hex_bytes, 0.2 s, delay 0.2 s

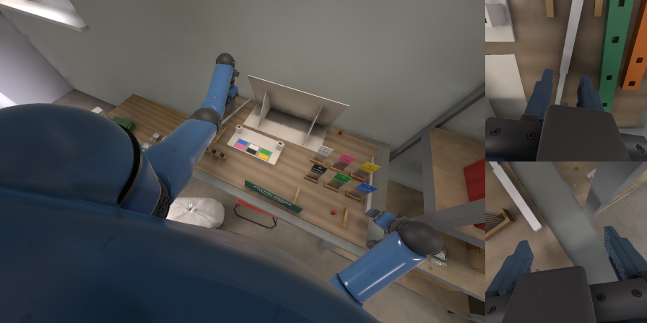R 504 643 124, 36 88 31, 64 0 -77, 94. L -71 621 709, 0 100 0, -78 0 62, 34. Base. Head 27 59. Camera 1493, 0 86 51, 100 0 0

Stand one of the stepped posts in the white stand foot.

8008008008008008000008067F8943800800800A2E800800800800800
